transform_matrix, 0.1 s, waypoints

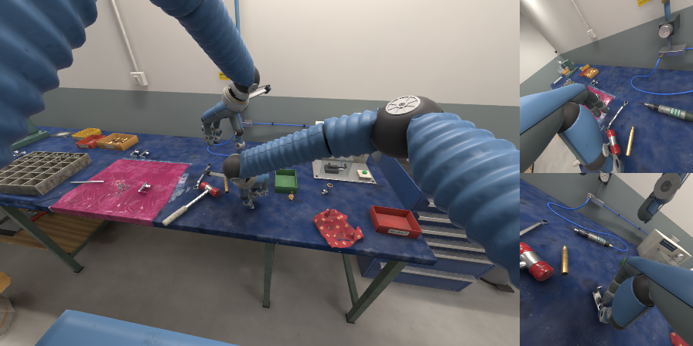R 704 149 34, -1 -1 -100, 97 -26 -1, 5, tips 26 53 198, 29 96 200, 11 72 101, -18 69 90. L 795 270 260, 0 0 -100, -42 -91 0, 129, tips 26 0 198, 41 -153 200, 11 -157 200, -18 -64 107. Camera 110 16 640, 79 13 -59, 16 -99 0
right matrix: 0.255 0.967 -0.010 0.704 0.967 -0.255 -0.007 0.149 -0.009 -0.008 -1.000 0.034; gripper: 0.005; thumb: 0.026 0.053 0.198; index: 0.029 0.096 0.200; middle: 0.011 0.072 0.101; ring: -0.018 0.069 0.090
left matrix: 0.905 -0.425 -0.003 0.795 -0.425 -0.905 0.000 0.270 -0.003 0.001 -1.000 0.260; gripper: 0.129; thumb: 0.026 0.000 0.198; index: 0.041 -0.153 0.200; middle: 0.011 -0.157 0.200; ring: -0.018 -0.064 0.107

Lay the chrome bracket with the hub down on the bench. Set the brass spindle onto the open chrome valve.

right matrix: 0.264 0.964 -0.011 0.705 0.965 -0.264 0.000 0.149 -0.003 -0.010 -1.000 0.034; gripper: 0.006; thumb: 0.026 0.052 0.198; index: 0.029 0.097 0.200
left matrix: 0.904 -0.426 -0.011 0.795 -0.427 -0.904 -0.008 0.270 -0.006 0.012 -1.000 0.260; gripper: 0.120; thumb: 0.026 -0.006 0.198; index: 0.041 -0.149 0.200; middle: 0.011 -0.148 0.200; ring: -0.018 -0.065 0.108
